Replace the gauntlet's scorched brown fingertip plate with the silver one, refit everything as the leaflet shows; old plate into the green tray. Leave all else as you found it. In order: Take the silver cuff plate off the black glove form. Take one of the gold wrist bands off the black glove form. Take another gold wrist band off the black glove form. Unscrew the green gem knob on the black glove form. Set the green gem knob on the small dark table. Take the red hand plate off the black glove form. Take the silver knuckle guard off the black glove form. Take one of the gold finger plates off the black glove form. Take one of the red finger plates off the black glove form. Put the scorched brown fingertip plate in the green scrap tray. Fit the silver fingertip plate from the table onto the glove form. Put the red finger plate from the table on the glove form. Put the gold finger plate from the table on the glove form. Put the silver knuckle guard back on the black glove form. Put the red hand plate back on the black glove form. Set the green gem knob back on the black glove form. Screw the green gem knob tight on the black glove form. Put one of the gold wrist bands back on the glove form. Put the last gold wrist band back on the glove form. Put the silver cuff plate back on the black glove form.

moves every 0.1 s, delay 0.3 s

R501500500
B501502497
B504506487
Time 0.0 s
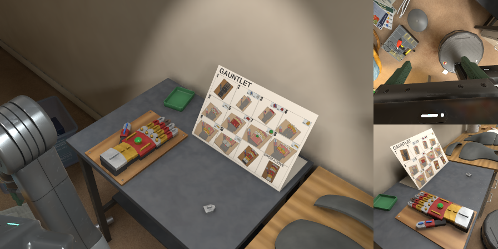C544 R385734409500600500599500487110e424609358

B508511475
B512517463
B516522452
B520526442
B523528434
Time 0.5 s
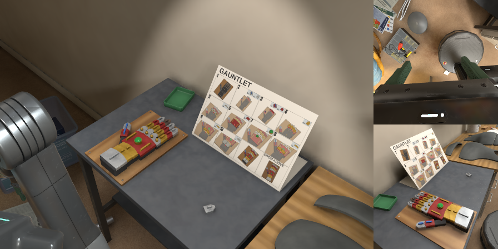C544 R387734417500600500598500480110e422609364

B524531428
B525533425
B526533423
B526533424
B525532426
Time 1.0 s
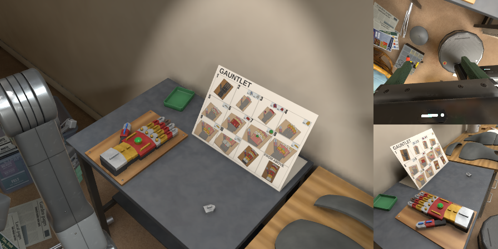C544 R398734444500600500590500456110e419609383

R501499499 B524530431
B521527439
B517523448
B514518458
B510514469
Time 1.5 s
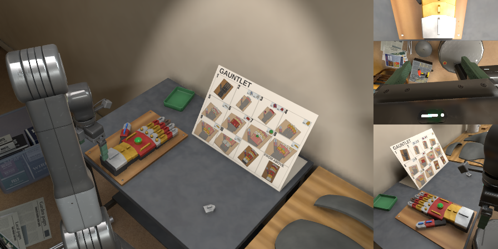C544 R418734468500600500575500434110e422609404

B506508481
hold
hold
hold
hold
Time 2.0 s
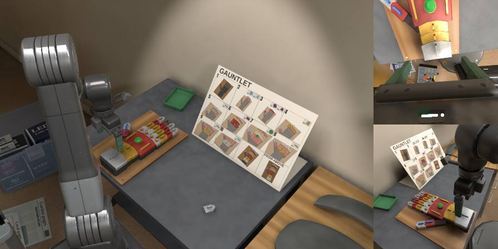C544 R427734476500600500568500427110e424609411

hold
hold
R501501499500500500460
R501503498500499500460
R501506497500499500460
R500507497500499500460
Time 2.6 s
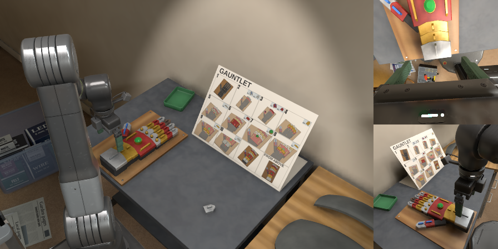C544 R426734476500600500568500427110e424609411

R500508497500498500460
R501508497500498500460
R501509497500498500460
R501508497500498500460
R500507497
